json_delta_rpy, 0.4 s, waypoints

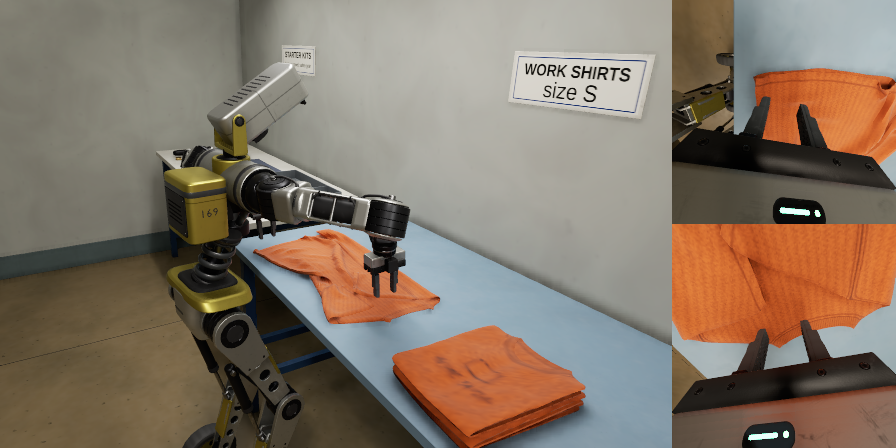R 350 -308 68, 7 -2 -100, 98 -19 8, 45. L 287 252 75, 6 -1 -100, 99 -12 6, 38. Base. Camera -541 -1208 724, 58 74 -34, 79 -61 2

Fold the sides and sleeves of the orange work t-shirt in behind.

{"right": {"position": {"x": 1.9, "y": -8.6, "z": -24.6}, "rotation": {"roll": 0.7, "pitch": 3.4, "yaw": 3.0}, "grip": 0.42}, "left": {"position": {"x": -23.5, "y": -2.8, "z": -15.5}, "rotation": {"roll": 0.6, "pitch": 5.4, "yaw": 0.0}}}
